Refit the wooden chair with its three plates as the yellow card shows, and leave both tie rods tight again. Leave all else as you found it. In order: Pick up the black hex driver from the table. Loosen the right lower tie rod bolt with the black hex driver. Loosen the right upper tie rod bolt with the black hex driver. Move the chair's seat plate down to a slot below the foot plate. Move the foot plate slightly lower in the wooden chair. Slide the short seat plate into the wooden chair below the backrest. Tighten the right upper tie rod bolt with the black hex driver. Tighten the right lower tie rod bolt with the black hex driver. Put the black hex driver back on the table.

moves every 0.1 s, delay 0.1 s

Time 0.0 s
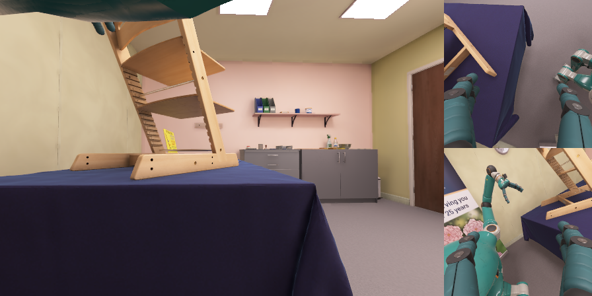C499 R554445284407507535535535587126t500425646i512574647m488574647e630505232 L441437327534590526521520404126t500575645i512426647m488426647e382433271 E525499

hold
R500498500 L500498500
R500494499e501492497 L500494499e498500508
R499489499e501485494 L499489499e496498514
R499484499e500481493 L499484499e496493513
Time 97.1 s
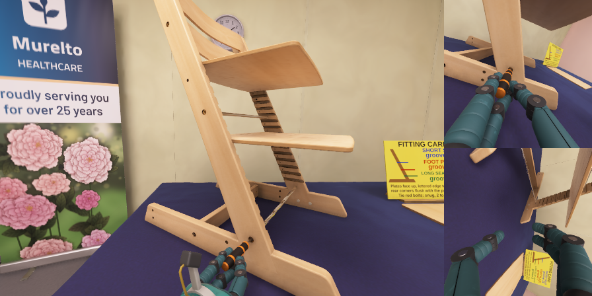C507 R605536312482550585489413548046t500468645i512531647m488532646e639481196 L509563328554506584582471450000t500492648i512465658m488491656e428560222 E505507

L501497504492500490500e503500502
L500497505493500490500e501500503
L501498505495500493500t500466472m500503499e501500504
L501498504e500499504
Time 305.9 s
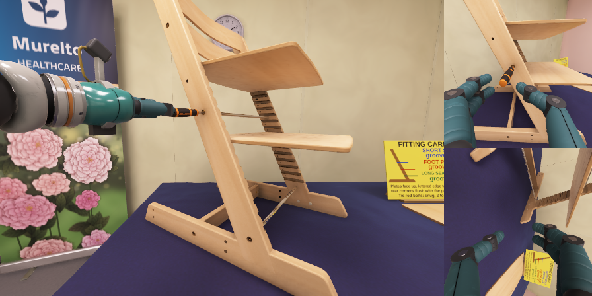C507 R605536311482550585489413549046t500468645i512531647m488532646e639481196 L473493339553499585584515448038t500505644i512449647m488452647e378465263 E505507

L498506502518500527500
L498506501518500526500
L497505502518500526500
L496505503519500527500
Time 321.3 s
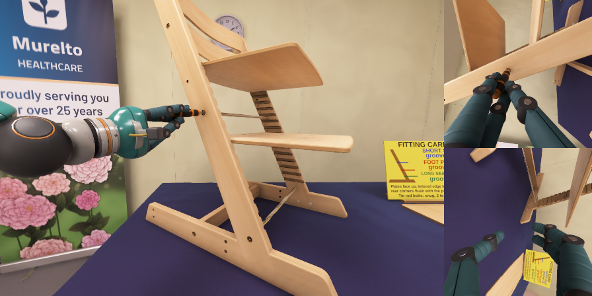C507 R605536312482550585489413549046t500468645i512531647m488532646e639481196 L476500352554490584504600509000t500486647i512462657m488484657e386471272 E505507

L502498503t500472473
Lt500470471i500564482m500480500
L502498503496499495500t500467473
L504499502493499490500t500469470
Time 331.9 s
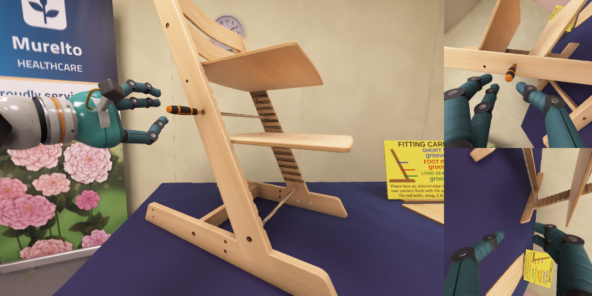C507 R605536311482550585489413549046t500468645i512531647m488532646e639481196 L469497341556495583536591481035t500505644i512450647m488457657e384454266 E505507

L491493501516500523500m500490497e493496491
L488483499512500518500m500490496e487492483
L484472496507500512500m500490496
L481463494502500507500m500490495
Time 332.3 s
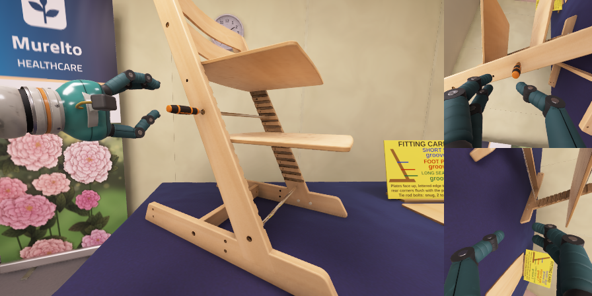C507 R605536312482550585489413549046t500468645i512531647m488532646e639481196 L465492341558495581506600502041t500505644i512449647m488446653e381451262 E505507

L479456492
L478456491499500501500m500497497
L480459491498500501500m500502498
L483463493m500505499
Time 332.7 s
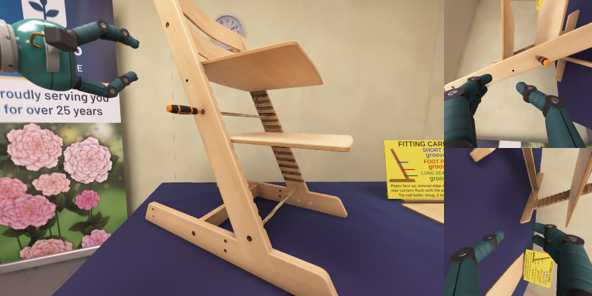C507 R605536312482550585489413549046t500468645i512531647m488532646e639481196 L455473338558498582501600502044t500505644i512449647m488439649e372446245 E505507

L488473495499500500500m500507499
L492484497m500508499
L496493499m500508499
Lm500506499
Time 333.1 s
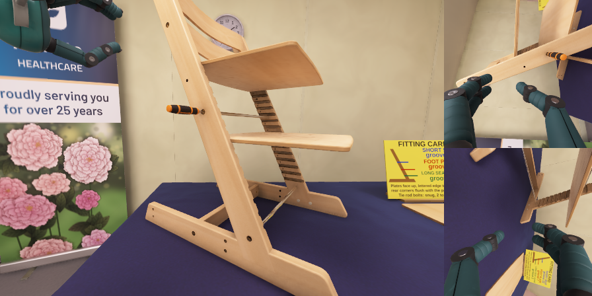C507 R605536312482550585489413549046t500468645i512531647m488532646e639481196 L451463336558499581500600500040t500505644i512449647m488448648e368446235 E505507

hold
L500499500
hold
hold
hold
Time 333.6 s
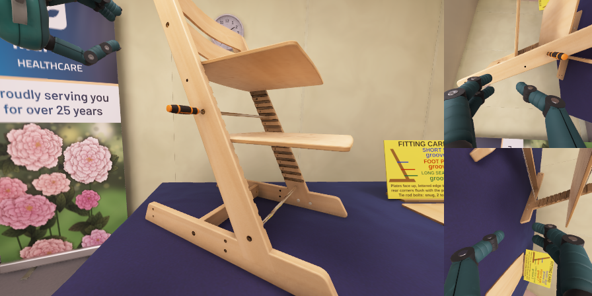C507 R605536312482550585489413549046t500468645i512531647m488532646e639481196 L451463336558499581501600501038t500505644i512449647m488452647e367446234 E505507

B500498501
B500495503
B500491506
B500487509
L501500500 B500483511
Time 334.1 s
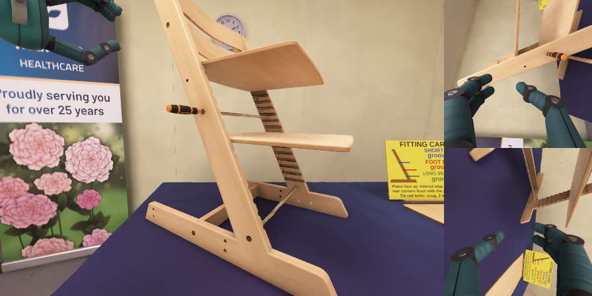C507 R605536311482550585489413549046t500468645i512531647m488532646e639481196 L451463336558499581501600501038t500505644i512449647m488452647e368446234 E505507

B500479513
B500476515
B500474517
B500472519
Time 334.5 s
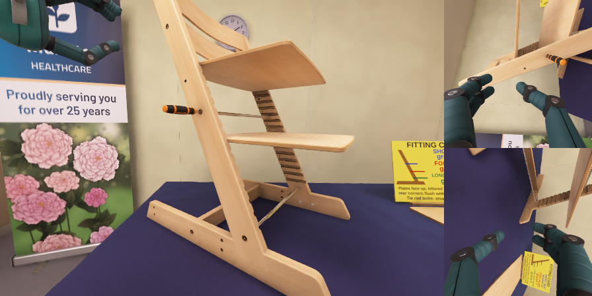C507 R605536311482550585489413549046t500468645i512531647m488532646e639481196 L451463336558499581501600501038t500505644i512449647m488452647e368446234 E505507

B500469520
B500467522
B501465523
B501463524
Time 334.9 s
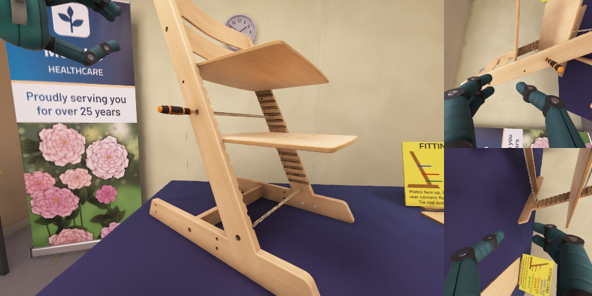C507 R605536312482550585489413549046t500468645i512531647m488532646e639481196 L451463336558499581501600501038t500505644i512449647m488452647e367446234 E505507

B500462524
B500462524
B500462525
B501462525
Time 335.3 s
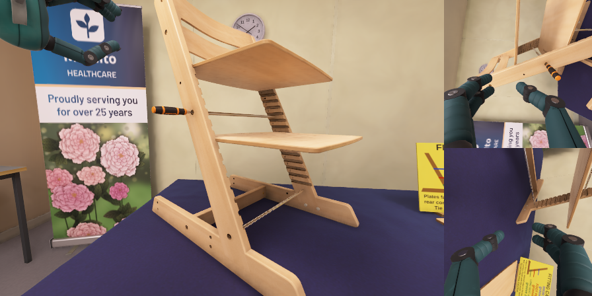C507 R605536312482550585489413549046t500468645i512531647m488532646e639481196 L451463336558499581501600501038t500505644i512449647m488452647e367446234 E505507

B501463524
B501464524
B500465523
B500466522
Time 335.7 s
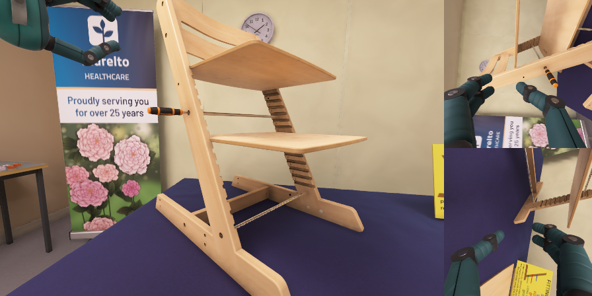C507 R605536312482550585489413549046t500468645i512531647m488532646e639481196 L451463336558499581501600501038t500505644i512449647m488452647e367446234 E505507

B500468520
B500471519
B500474517
B500477515
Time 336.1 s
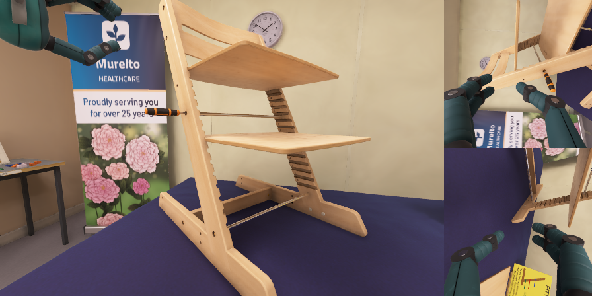C507 R605536312482550585489413549046t500468645i512531647m488532646e639481196 L451463336558499581500600501038t500505644i512449647m488452647e367446234 E505507

B500480513
B500483511
B500487509
B500491506
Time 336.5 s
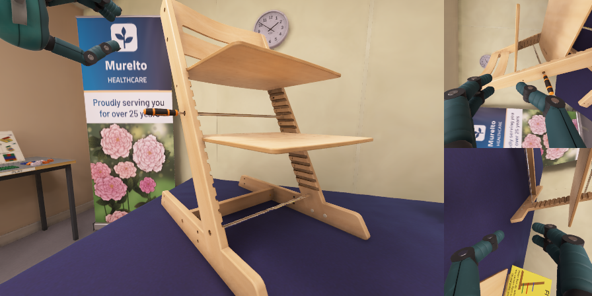C507 R605536312482550585489413549046t500468645i512531647m488532646e639481196 L451463336558499581501600501038t500505644i512449647m488452647e367446234 E505507

B500495504
hold
hold
hold
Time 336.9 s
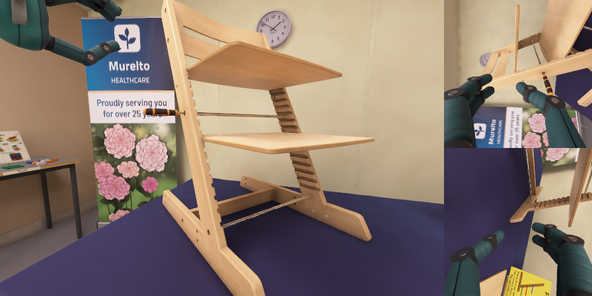C507 R605536312482550585489413549046t500468645i512531647m488532646e639481196 L451463336558499582501600501038t500505644i512449647m488452647e367446234 E505507

hold
hold
E497499
E480491
E457480
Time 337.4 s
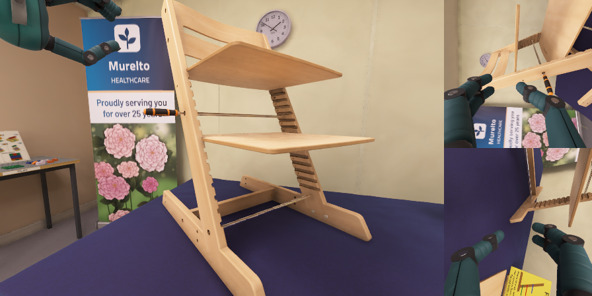C507 R605536312482550585489413549046t500468645i512531647m488532646e639481196 L450463336558499582501600501038t500505644i512449647m488452647e367446234 E505507

E439472
E441473
hold
hold
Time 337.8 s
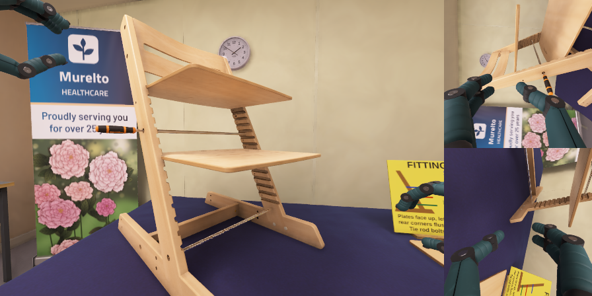C502 R584538332465550579479413545046t500468645i512531647m488532646e642483226 L429465323540499592500600501038t500505644i512449647m488452647e369449207 E493502

hold
hold
hold
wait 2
R498494500502500501500t500494500i500506500m500506500 L499500503500501500500
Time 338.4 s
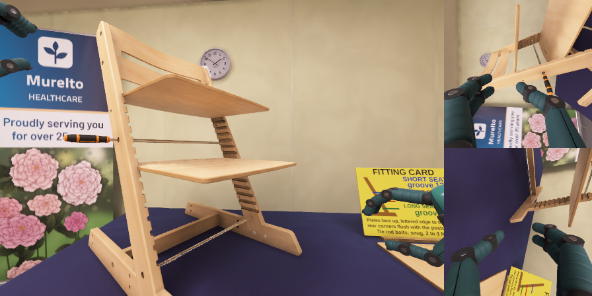C500 R577539338459550577476413544046t500468645i512531647m488532646e642484236 L422466319533499594500600501038t500505644i512449647m488452647e370449198 E489500

R496486501503499502500t500489500i500511500m500510500 L499499506500503500500
R494475502506498504500 L498500511500506500500
R492467503508498505500 L497500515500508500500
R492468503508498505500m500503500 L497500515500508501500
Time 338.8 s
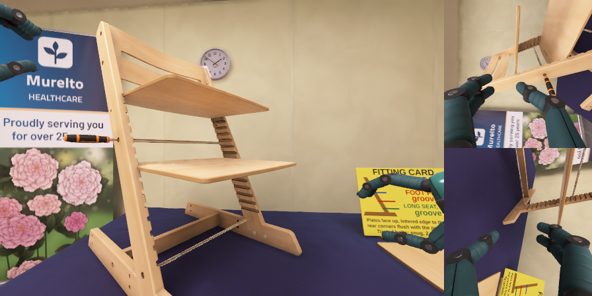C500 R575531338456543579480410537064t500459645i512540647m488540646e643483234 L422466322539499592500600501038t500505644i512449647m488452647e370450200 E489500

R492469503508498505500 L497500513500507501500
R493471502507498504500 L497500513500506500500e498507513
R492470502508498505500 L496500514500507500500e501505515
R490461504510497506500 L495500519500509500500e504499521
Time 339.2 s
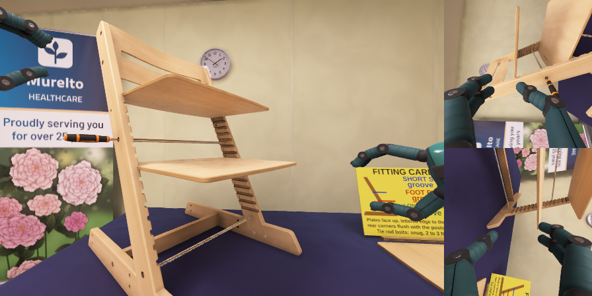C500 R572516339451531582485405527067t500457645i512542647m488542646e643484232 L421465328549499587500600501038t500505644i512449647m488452647e370452206 E489500

R487450505513497508500 L496498522500512500500e508493527
R486448506513497508500 L497501523499512501500
R484452508512497507500 L498504524499511501500
R479456513510497506500 L501500522500509500500
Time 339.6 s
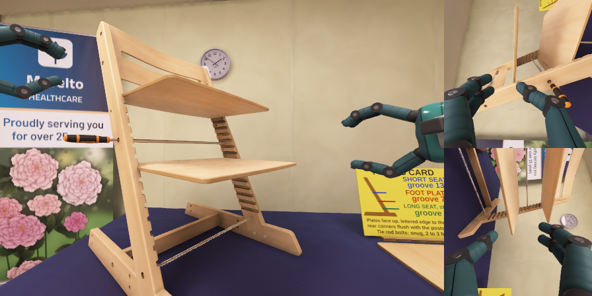C500 R566495342445510583495400508067t500457645i512542647m488542646e643489233 L419466338563500578499600501038t500505644i512449647m488452647e373451218 E489500

R474464519507498505500 L505500520500507500500
R470472525504499503500 L508500518
R468479529502500501500 L511500517500501500500
R464480532 L513499517
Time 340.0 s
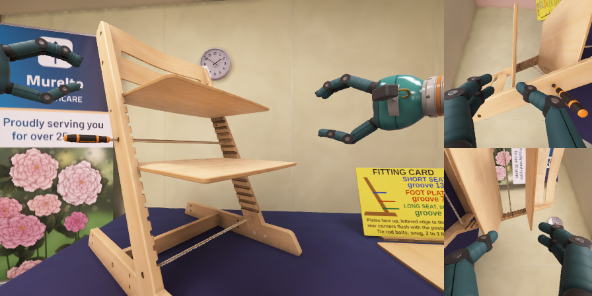C500 R554481351443499582501400499067t500457645i512542647m488542646e638493246 L422466346569500572499600501038t500505644i512449647m488452647e377451230 E489500

R461481534 L514500517
R460481536 L514500517
R461481536500500501500 L514500517
R464483532 L513500515
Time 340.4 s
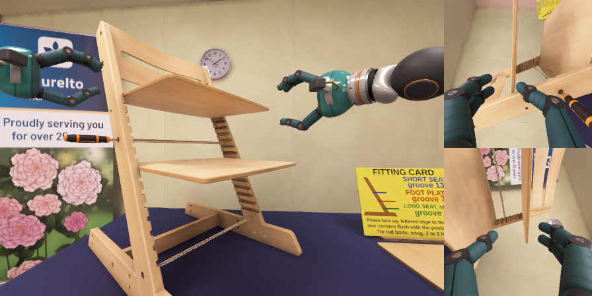C500 R536472366443499582501400499067t500457645i512542647m488542646e626493267 L428465354569500572499600501038t500505644i512449647m488452647e381452237 E489500

R469486527 L511500512
R478489519 L508500509
R487493512 L506499506
R494497506
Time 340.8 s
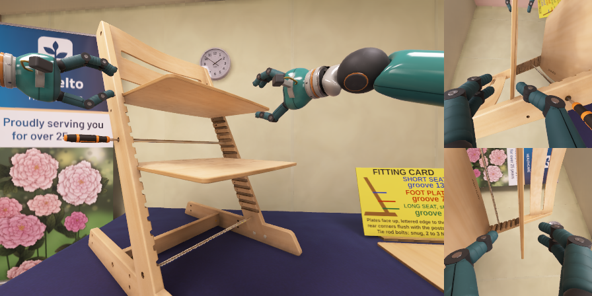C500 R524467376443498582501400499067t500457645i512542647m488542646e612492281 L432466359569500572499600501038t500505644i512449647m488452647e385453243 E489500

hold
L500500500
hold
R500500501
R498500504 L502500503
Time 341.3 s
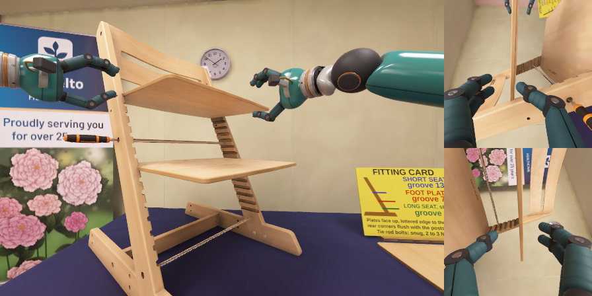C500 R523466377443498582501400499067t500457645i512542647m488542646e610492283 L433465359569500572499600501038t500505644i512449647m488452647e385453244 E489500

R494499508 L506500506
R489499515 L511500512
R486500522 L515500517
R482499527 L518500521e519501520
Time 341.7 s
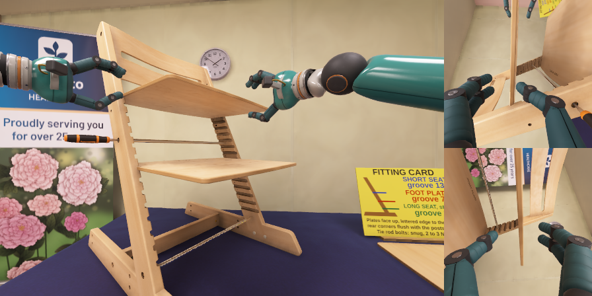C500 R520466382443498582501400499067t500457645i512542647m488542646e606491285 L436465363569500572499600501038t500505644i512449647m488452647e387453246 E489500

R480499530500501500500 L520500523e522501522
R481499529 L521499522
R482501527 L520502520
R485498522 L516499517
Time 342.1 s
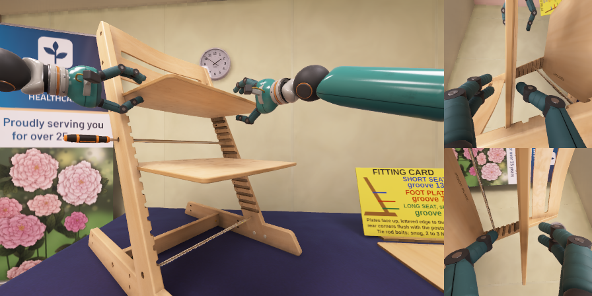C500 R511466395443499582501400499067t500457645i512542647m488542646e594488292 L445466373569500572499600501038t500505644i512449647m488452647e396454256 E489500

R488499517 L513499514
R492500512 L509501509
R495500508 L506501506
L503500503
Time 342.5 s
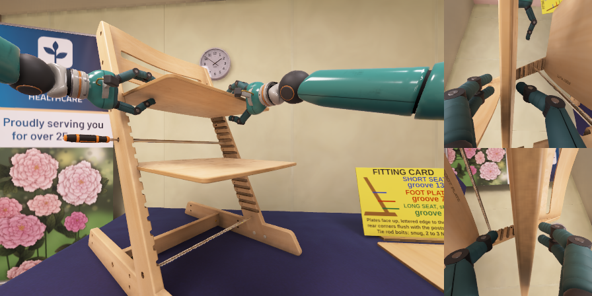C500 R506466402443498582501400499067t500457645i512542647m488542646e585484296 L450465378569500572499600501038t500505644i512449647m488452647e403456261 E489500

hold
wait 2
Rt500503501i500499501m500499501
Rt500521505i500493504m500495504
Rt500544503i500482508m500482508
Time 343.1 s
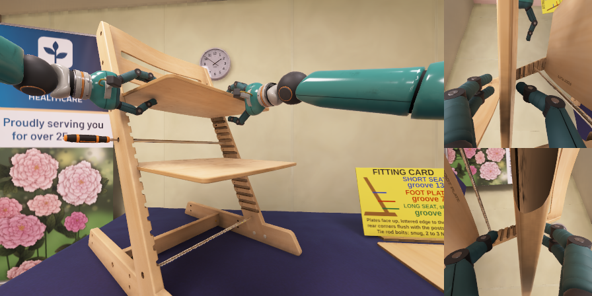C500 R506466402443499582501400499067t500458646i512542647m488542646e584484296 L451465378569500572499600501038t500505644i512449647m488452647e404456262 E489500

Rt500563494i500474508m500475508
Rt500564481i500474505m500474505
Rm500481502
Rt500537478i500486499
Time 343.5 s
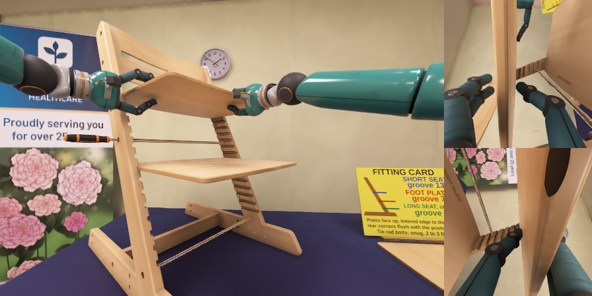C500 R506467402443499582501400499005t500505650i512526656m488527656e584484296 L450465379569500572499600501038t500505644i512449647m488452647e404456262 E489500

Rt500538475i500484499m500483499
Rt500541473i500482498m500482498
Rt500542471i500479497m500481498
Rt500546467i500480498m500479497 Lt500496500i500504502m500505502
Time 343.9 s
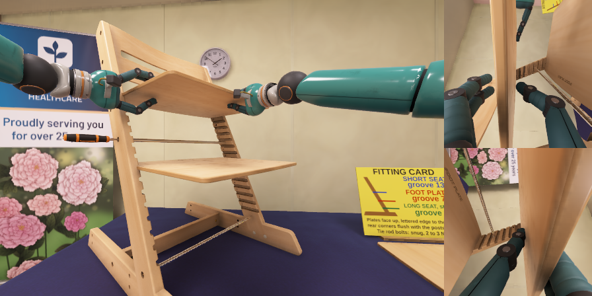C500 R506467402444501583500400501004t500507650i512528658m488528658e584483296 L451465378569500572499600501038t500505644i512449647m488452647e404456262 E489500

Rt500547465i500477497m500476497 Lt500477497i500528509m500527509
Rt500548462i500474496m500474496 Lt500460489i500537509m500536508
Rt500548463i500472495m500472495 Lt500461487m500532506
R499496500t500549461i500469494m500469494 Lt500467483
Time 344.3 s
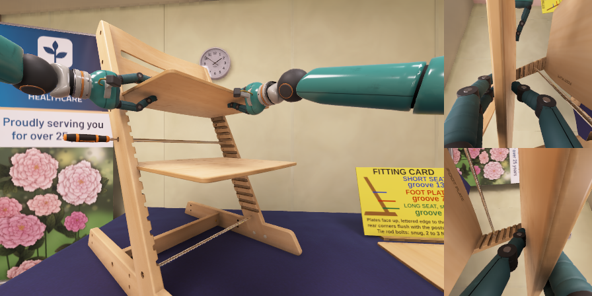C500 R506467402444502583499400502004t500507650i512528658m488529658e584482296 L450466378569501572498600500008t500492646i512465655m488468655e404456262 E489500

Ri500468494m500468494 Lt500468479i500520499m500519499
Rt500550458i500465493m500465492 Lt500466478i500520498m500519498
Rt500550460i500463492m500463491 Lt500464475i500524498m500522498
Rt500552456i500462491m500461490 Lt500461472i500526497m500524497
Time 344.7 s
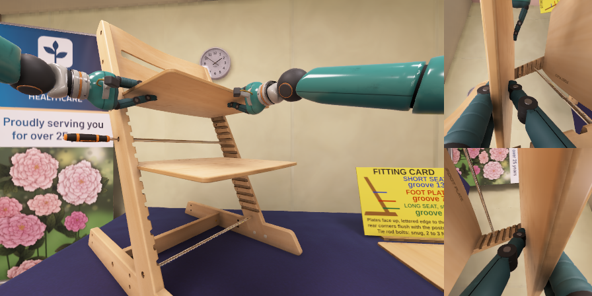C500 R506466402444502583499400502003t500507650i512527658m488528658e584482296 L450466378569502572498600499004t500489649i512467658m488469658e404456261 E489500

Rt500551457i500460490m500459489 Li500530496m500527497
Rt500552456i500458489m500457488 Lt500461471i500531496m500529496
Rt500552455i500457488m500455487 Lt500461471i500534495m500532495
R503498497t500553453i500455487m500453485 L507496498t500459469i500537494m500533495
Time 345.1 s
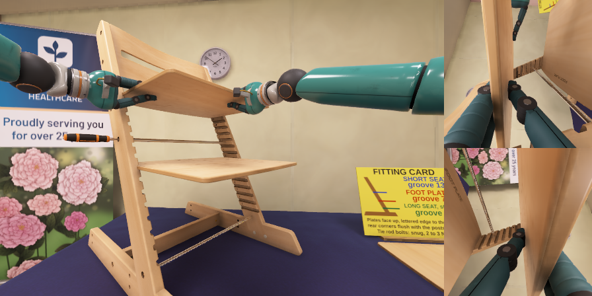C500 R506466402444501583499400501003t500506650i512526658m488526658e584482296 L450466378569503572497600498004t500489648i512468658m488468658e404455261 E489500

R506498494t500553455i500453486m500451484 L510496495i500539493m500536494
R511498489t500554452i500452484m500449483 L515496491t500458467i500541492m500538493
R516498484t500554453i500450483m500448482 L520495486i500544491m500540492
R521498480t500555451i500449482 L525495482t500457466i500546489m500545489
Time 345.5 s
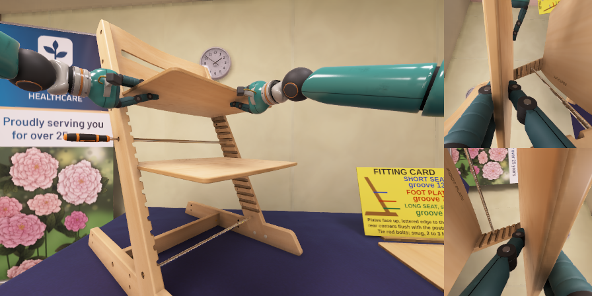C500 R509466400444501583500400501003t500506650i512525658m488526658e587483295 L453466375569504573497600498004t500489649i512468658m488469658e402454259 E489500

R524499477t500555451i500448481m500448481 L528496480t500456465i500548488m500547488
R524500476t500556449m500448480 L528496480t500455464i500550487m500548487
R523500477t500555452m500447480 L528496480i500552485m500550485
R523500477t500556449e529506483 L528496480t500454463i500554484m500552484
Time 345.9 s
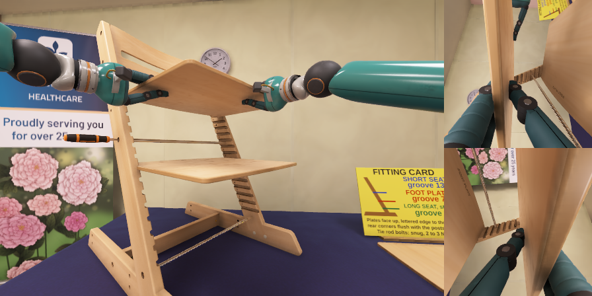C500 R519466391444500583500400500003t500505651i512525658m488525658e599487290 L462466367569503573497600499003t500490649i512469658m488470658e397453255 E489500

R524500477t500556451e528504482 L528496480503501499500i500555483m500554483
R525501477t500556450e528504480 L530496480t500453461i500556482m500555482
R525503477e528503478 L532497479m500555481
R529506477t500556449e530500474 L537501479t500453460
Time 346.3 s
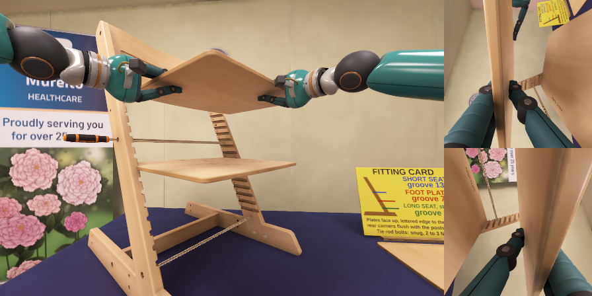C500 R530465383444499583501400500002t500505651i512525658m488525658e611487283 L473466358569502572497600500003t500490649i512470658m488471658e392459254 E489500

R534507477t500555451e532497470 L542502479m500555481
R540508477502498501500t500556449e533493465 L547503480t500452458
R543510478t500555451e531489462 L551506480
R545509477t500556449 L553505480t500451457
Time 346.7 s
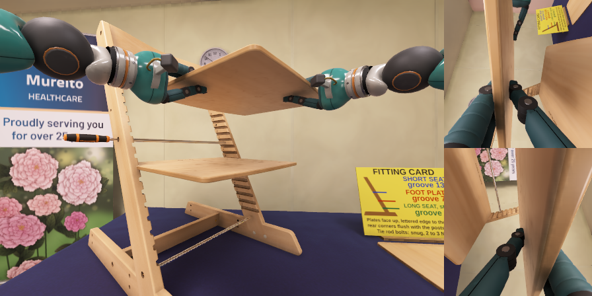C500 R548469374444499583501400499002t500505651i512524658m488525658e625484270 L490469350569501572498600500003t500491649i512470658m488471658e393479258 E489500

R545509477t500555451 L553505480
R545511478t500556449 L553508480t500451455
R544511478t500555451 L553507480t500451456
R542513477t500556449 L552509479t500450455
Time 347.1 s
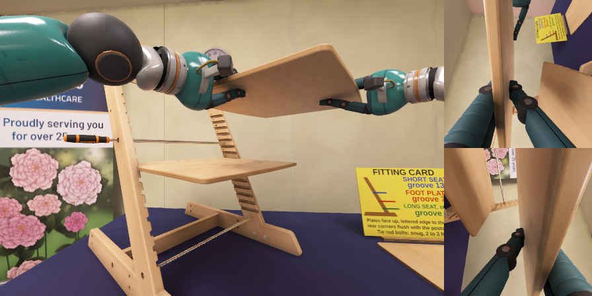C500 R569473366444499583501400499002t500505651i512524658m488525658e635475252 L511473341570501572498600501003t500491649i512470658m488471658e406496265 E489500

R541516477t500555451e505471469 L552513479t500451456
R539520478t500556449e498462477 L550517479501500500500t500450454
R536523479t500555451e491459488 L549521480t500451456
R536525479t500556449e489467495 L548523480t500450454
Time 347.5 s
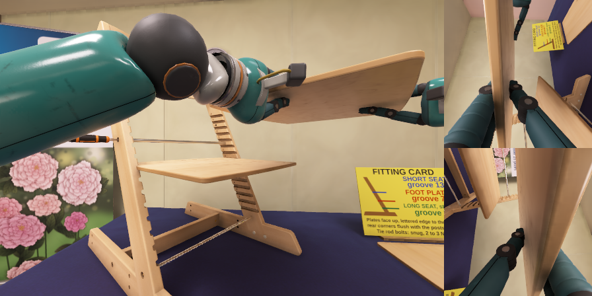C500 R589481357445499583501400500002t500505651i512524658m488525658e638461239 L531481333569501572498600501003t500491649i512471658m488471658e422508268 E489500

R536527478t500555451e492481499 L548526480t500451455
R535528479t500556449e498495500 L548526480t500450454
R534530479t500555451 L546528480t500451455
R528533482t500556449 L539531483t500450454e533521487
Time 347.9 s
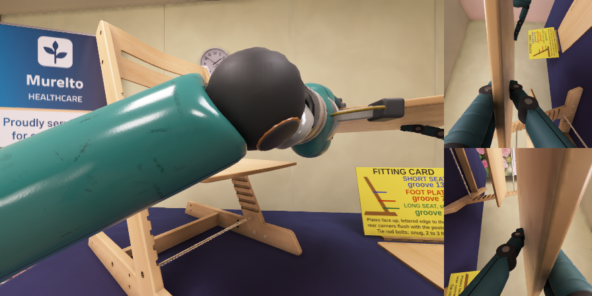C500 R606493349444499583502400500002t500505651i512524658m488525658e634451238 L548493324569500572499600501003t500491649i512471658m488471658e439520266 E489500

R520536486t500555451 L531535487t500450455e526520486
R511541490t500556449 L522540492t500450454
R504546493t500555451 L514544495t500450455
R499547496t500556449 L509545498t500450454
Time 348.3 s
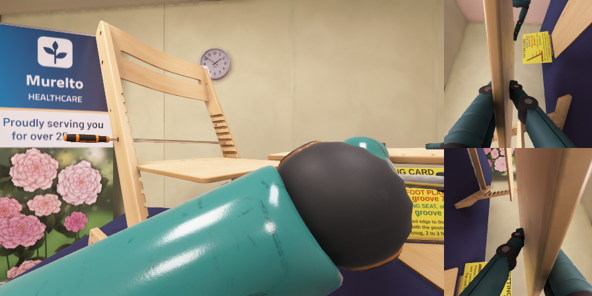C500 R616510344444499583501400500002t500505651i512524658m488525658e639462237 L557510320569500573499600501003t500491649i512470658m488471658e448531259 E489500

R495548498t500555451 L505545499t500450455
R488547499t500556449 L497544500500501501500t500450454
R481544501t500555451 L490541502t500450455e493515483
R472539503t500556449 L480537504t500450454
